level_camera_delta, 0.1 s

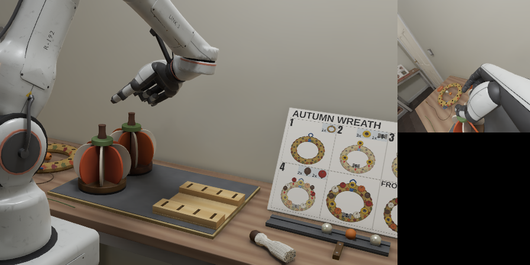R -200 278 1310, -81 58 8, 9 -1 100, 24, tips 21 35 176, 22 99 178, 9 62 105, -14 57 94, -31 56 84. Base. Camera 1365, 1 27 96, 100 -5 0

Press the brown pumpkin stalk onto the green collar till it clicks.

done
